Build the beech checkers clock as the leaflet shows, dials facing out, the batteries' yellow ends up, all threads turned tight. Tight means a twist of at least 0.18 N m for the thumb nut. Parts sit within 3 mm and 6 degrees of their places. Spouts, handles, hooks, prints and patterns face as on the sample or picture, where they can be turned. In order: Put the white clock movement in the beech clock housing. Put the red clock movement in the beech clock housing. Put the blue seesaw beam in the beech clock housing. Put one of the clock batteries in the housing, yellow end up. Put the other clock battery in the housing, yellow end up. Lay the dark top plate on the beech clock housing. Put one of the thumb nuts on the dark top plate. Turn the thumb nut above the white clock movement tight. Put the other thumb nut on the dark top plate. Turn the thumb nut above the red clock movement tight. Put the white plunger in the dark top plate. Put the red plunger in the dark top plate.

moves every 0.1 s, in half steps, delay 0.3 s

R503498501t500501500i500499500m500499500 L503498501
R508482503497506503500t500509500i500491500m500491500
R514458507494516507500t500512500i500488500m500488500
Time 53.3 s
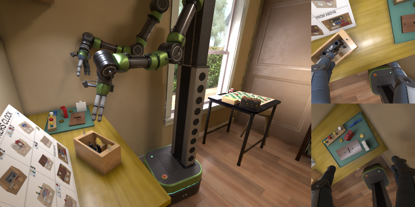C521 R378538503490599489495510599126t500425646i512574647m488574647e462499560 L436565408477597496482500598126t500575645i512426647m488426647e518500449

R533428516490528508500t500511500i500489500m500489500
R555404527488536512500t500510499i500490499m500490499
R571390535485540511500t500511500i500489500m500489500
R580386540483540511500t500511500i500489500m500489500
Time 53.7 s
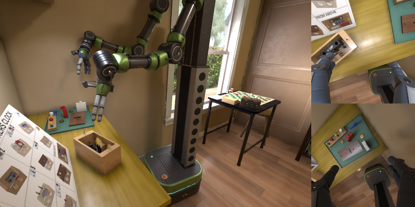C521 R380532503486598487503513599109t500436646i512562647m488562647e466501561 L436565408477597496482500598126t500575645i512426647m488426647e518500449

R581386544484540509500t500512500i500488500m500488500
R581388542483538507500t500511500i500489500m500489500
R570396538485536506500t500511500i500489500m500489500
R556406531484534504500t500511500i500488500m500488500
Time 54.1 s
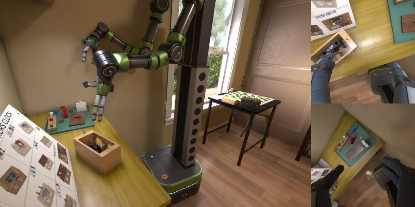C521 R395510511474595482528525593080t500451646i512547647m488547647e480507566 L437565408477597496482500598126t500575645i512426647m488426647e518500449

R540424522488530503500t500512500i500488500m500488500
R523442514490524502500t500512500i500488500m500488500 L501498502
R512464508494516500500t500512500i500488500m500488500
R506482504t500502499i500498499m500498499
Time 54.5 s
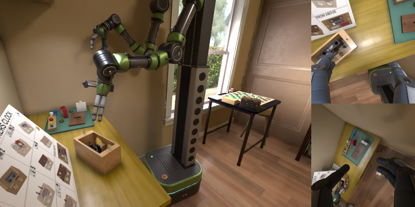C521 R404495515468593480544534583053t500465646i512534647m488534647e486508569 L436565408477597496482500598126t500575645i512426647m488426647e518500449

Rt500511497i500491498m500491498
Rt500505500i500495500m500495500
Rt500510498i500493499m500493499
Rt500519493i500484496m500484496
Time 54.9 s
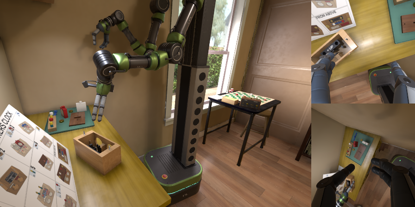C521 R404491516467592480549535580038t500472645i512527646m488527646e485508568 L436565408477597496482500598126t500575645i512426647m488426647e518500449

Rt500504499i500496499m500496499
Rt500494503i500503502m500503502
R503498503i500508503m500508503
hold
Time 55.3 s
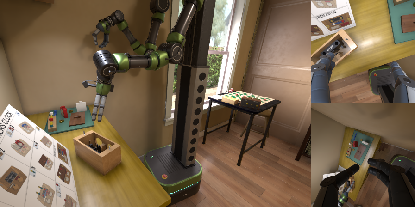C521 R404491516467592480549535580009t500489641i512514644m488514644e485508568 L436565408477597496482500598126t500575645i512426647m488426647e518500449

hold
R503498503t500499500
hold
hold
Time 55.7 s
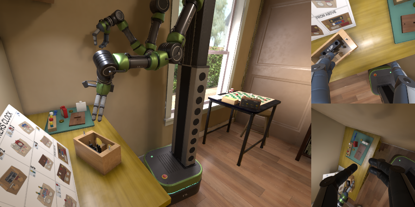C521 R405491516467592480549535580028t500477646i512522647m488522647e485508568 L436565408477597496482500598126t500575645i512426647m488426647e518500449

hold
B500500505
B499501513
B498502522
B497502531
B496503539
B495504546
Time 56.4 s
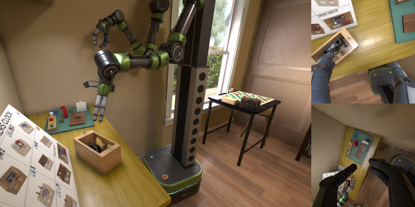C521 R405491513468592479547535581028t500477646i512522647m488522647e485508566 L440565405478597495480500598126t500575645i512426647m488426647e521500448

B495504553
R503498501 B494504560
B494504566
B493505571
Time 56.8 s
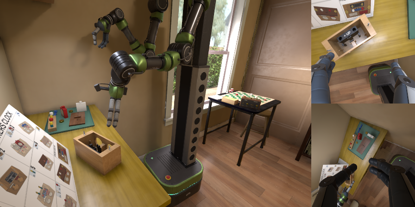C521 R412491495470592475536535586028t500477646i512522647m488522647e484508557 L459565392478597493468500595126t500575645i512426647m488426647e536500445

B493505575
B492505578
B492505580
B492506581
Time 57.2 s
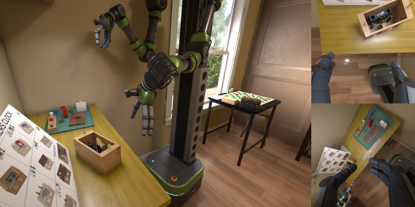C521 R426491467476592469518535592028t500477646i512522647m488522647e484508542 L494565377480597488449500586126t500575645i512426647m488426647e559500444

B492506582
B492506581
B492505579
B492505577
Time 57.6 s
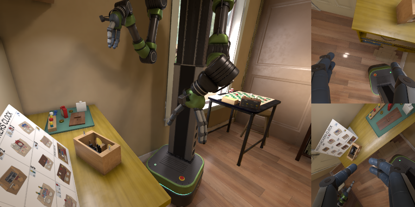C521 R455491437485592464492535593028t500477646i512522647m488522647e489508526 L544565368484597483427500569126t500575645i512426647m488426647e586500450

B493505574
B494505569
B494504564
B494504558
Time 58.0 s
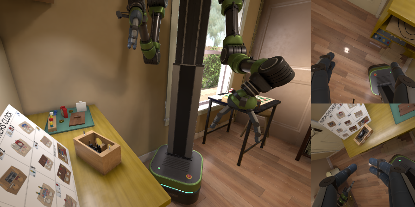C521 R481491419493592462473535590028t500477646i512522647m488522647e497508513 L583565371488597480415500552126t500575645i512426647m488426647e609500461

B495504551
B496503544
B497502537
B497502528
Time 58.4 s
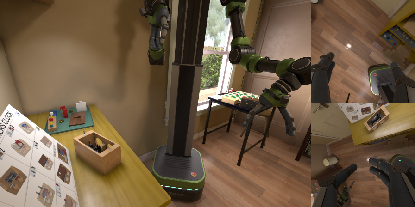C521 R510491408501592461455535582028t500477646i512522647m488522647e505508504 L619565382492597478406500534126t500575645i512426647m488426647e624500472

B498502519
B499501511
hold
hold
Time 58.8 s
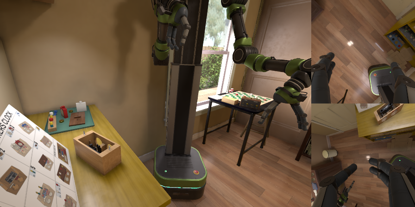C521 R522491405504592461448535578028t500477646i512522647m488522647e509508500 L633565388494597478403500526126t500575645i512426647m488426647e631500479

hold
hold
hold
hold
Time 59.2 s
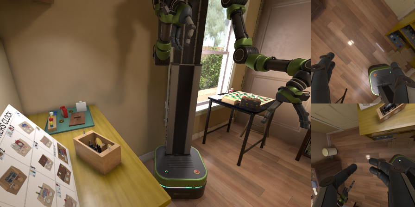C521 R524491404505592461447535577028t500477646i512522647m488522647e509508499 L635565389494597478403500524126t500575645i512426647m488426647e632500480

R499500503 L499500503
R499508503e501508497 L499506503e500506496
R499518503e501520497 L498518501e500518496
R499532503e500532496 L499530503e501532497
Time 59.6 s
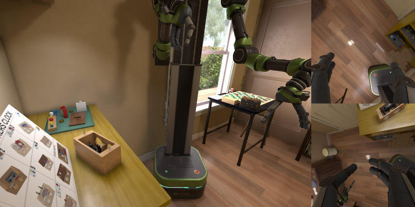C521 R524491405505592461447535577028t500477646i512522647m488522647e509508500 L635565389494597478403500524126t500575645i512426647m488426647e631500480

R499542503e501542497 L501542502e501542497
R499554503e501550502 L501552502e500546496
R499560503e500552506 L501560502e502548495
R499560503e500552506 L499558503e500548496
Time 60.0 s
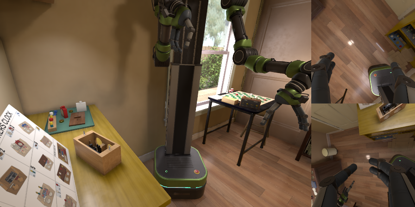C521 R524495405505592461447535577028t500477646i512522647m488522647e509513500 L635569389494597478403500524126t500575645i512426647m488426647e631505480

R499552503e500550500 L499550503e500548496
R499548503e501550497 L499548503e501548497
R499548503e500550496 L499548503e500548496
R499550503e501550497 L498550501e500548496
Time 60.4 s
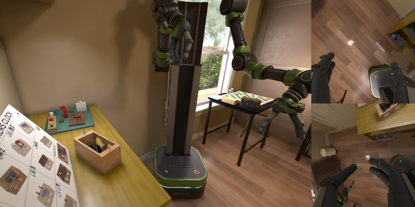C521 R524506405505592461447535577028t500477646i512522647m488522647e509522501 L635579389494597478403500524126t500575645i512426647m488426647e632514480

R501548502e500550496 L498548501e500550496
R501550502e501550497 L499548503e501550497
R499546503e500550496 L499546503e501550497
R499548503e499550498 L501548502e501550497
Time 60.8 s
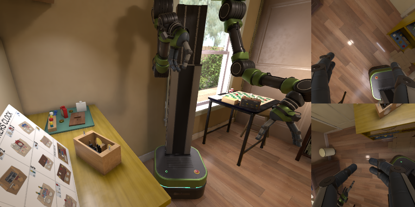C521 R524515405505592461447535577028t500477646i512522647m488522647e509531501 L635588389494597478403500524126t500575645i512426647m488426647e632522479

R499550503e499550498 L501550502e501550497
R499550503e499550498 L501550502e501550497
R499550503e501550497 L499550503e501550497
R499550503e499550498 L499550503e501550497
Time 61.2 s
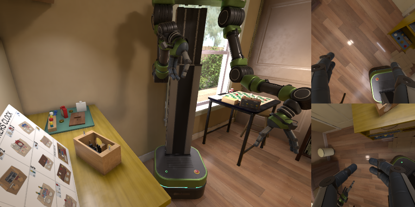C521 R524525405505592461447535577028t500477646i512522647m488522647e509540501 L635598389494597478403500524126t500575645i512426647m488426647e632531480

R499550503e499550498 L499550503e501550497
R499548503e501550497 L498548501e501550497
R499548503e500550496 L498548501e501550497
R499548503e500550496 L498546501e501550497
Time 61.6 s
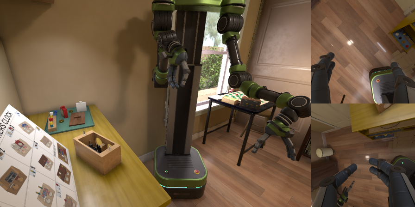C521 R524534405505592461447535577028t500477646i512522647m488522647e509549501 L635607389494597478403500524126t500575645i512426647m488426647e632540480

R499544503e501550491 L501542502e501550497
R499534503e501544487 L501532502e500548500
R501520502e500530489 L501520502e500532500
hold
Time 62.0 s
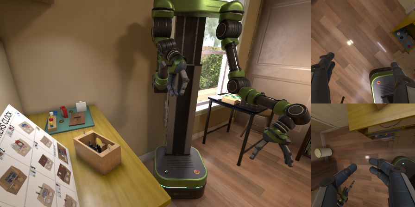C521 R524541405505592461447535577028t500477646i512522647m488522647e509558501 L635615389494597478403500524126t500575645i512426647m488426647e632550480

R499502503 L499502503
hold
hold
hold
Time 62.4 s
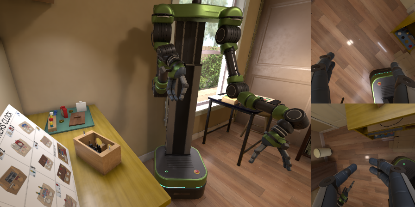C521 R524545405505592461447535577028t500477646i512522647m488522647e509562499 L635618389494597478403500524126t500575645i512426647m488426647e632554480

R481506506504510500500
R460510513509518501500
R425512527512526502500
R396510537510528502500
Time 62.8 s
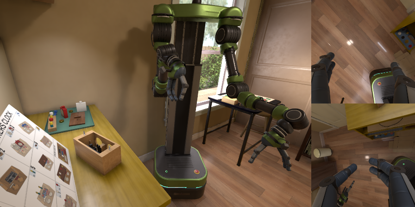C521 R523545405505592461447535577028t500477646i512522647m488522647e509562500 L635619389494597478403500524126t500575645i512426647m488426647e631554480

R377508548510528502500
R370506553508528503500
R368506558508526503500
R369506560508526503500
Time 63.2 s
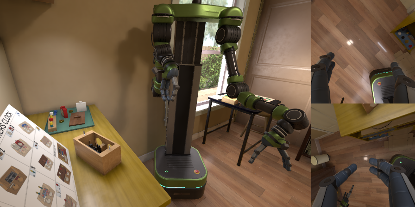C521 R507547410498595468461529587028t500477646i512522647m488522647e507563502 L635619389494597478403500524126t500575645i512426647m488426647e632554480

R371504561505524502500
R372502563505524502500
R374502566503522503500
R375502568503522503500
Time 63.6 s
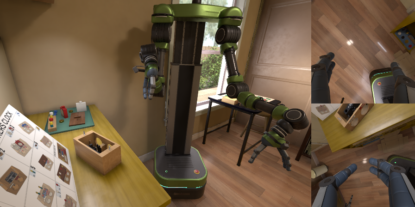C521 R484548420493596472475525594028t500477646i512522647m488522647e503563506 L635619389494597478403500524126t500575645i512426647m488426647e632554480

R375502570503522503500
R376500572503522503500
R377500574503522503500
R378498575502524506500
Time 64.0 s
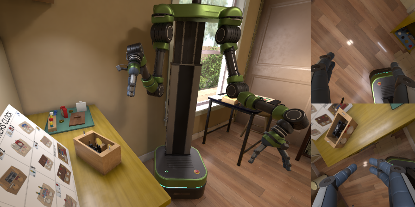C521 R464549430489596475486523596028t500477646i512522647m488522647e499563509 L635619389494597478403500524126t500575645i512426647m488426647e632554480

R378498575502524506500
R381500578502524506500
R382500580502524504500
R385498583500524506500
